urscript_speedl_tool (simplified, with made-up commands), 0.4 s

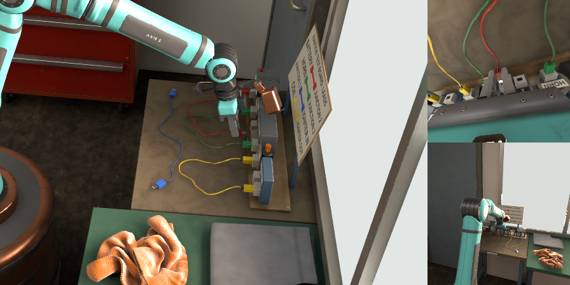R 184 1253 1554, 28 96 -3, 12 0 99, 15. Camera 1312, 6 64 76, 100 -10 0

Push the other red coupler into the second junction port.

speedl(in_tool([-0.008, 0.000, 0.004, -0.01, -0.01, -0.07]), a=5)
rq_move(255)
